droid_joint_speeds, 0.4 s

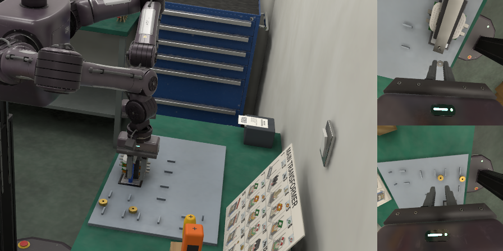R joints 117 47 -125 118 -69 9 67, 422 -204 148, 0 0 -100, -100 -1 0, 24. L joints 105 30 -117 122 -67 1 -77, 366 98 106, 0 0 -100, -97 -25 0, 16. Torso joints 739. Base. Camera 618 -1462 975, -5 89 -46, 99 11 12

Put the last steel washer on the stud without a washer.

[-0.01, -0.01, 0.00, -0.01, 0.00, 0.00, 0.00, 0.78, 0.19, -0.25, 0.14, -0.15, -0.06, 0.32, -0.38, 0.92, 0.001, 0.000, 0.000, 0.000]
